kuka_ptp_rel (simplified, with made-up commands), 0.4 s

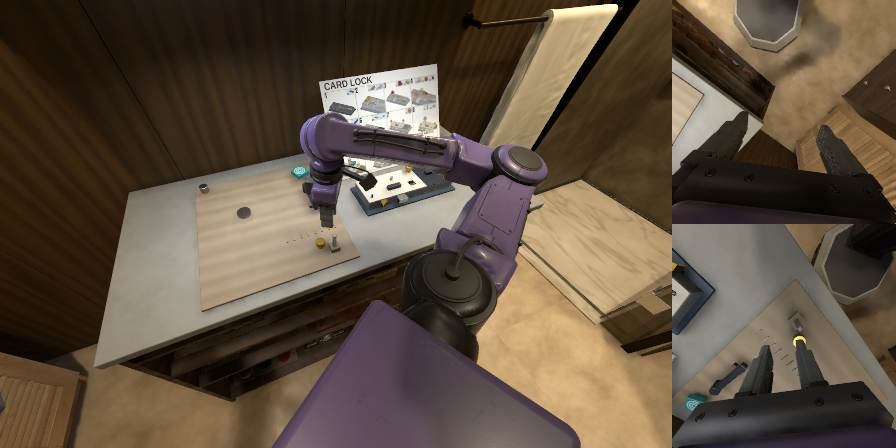R joints 83 97 108 130 -41 -121 48, 357 -377 103, 0 0 -100, -47 88 0, 33. L joints 148 49 57 115 93 109 -161, 408 190 228, 0 0 -100, 0 100 0, 94. Torso joints 697. Base. Head -53 49. Camera 97 -62 549, 39 -52 -76, -80 -60 0

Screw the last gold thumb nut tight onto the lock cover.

R: PTP_REL {A1 -1.12, A2 -2.71, A3 -5.31, A4 1.64, A5 -8.15, A6 6.60, A7 -22.04}
